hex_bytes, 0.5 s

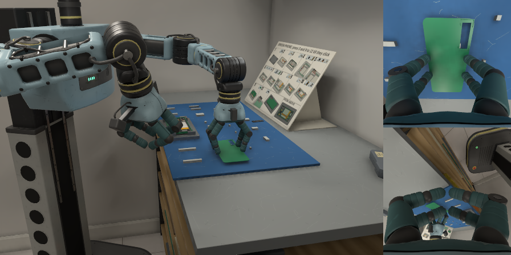R -80 262 636, 15 94 31, -91 0 42, 4, tips 19 -10 109, 19 10 109, -19 9 109, -19 -10 109. L 101 372 887, 0 100 0, 98 0 20, 56, tips 19 36 131, 19 -36 131, -19 -37 131, -19 37 131. Base. Camera 401, 0 33 94, 100 1 0

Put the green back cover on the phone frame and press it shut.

800800800800800800F708008008008008008008008008008008008007FB8007E5800800800AB780078D7E78008F17C38008F07C780072D7CE800800800
